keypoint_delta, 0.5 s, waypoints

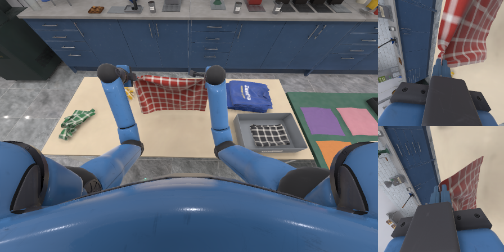R 105 495 555, 2 71 71, -1 71 -71, 6. L -306 493 562, 1 70 71, -1 71 -70, 3. Base. Head 0 62. Camera 867, 0 88 47, 100 0 0

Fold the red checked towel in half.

R500500500500504495500495504 L500500500500503497500497503 B500500500
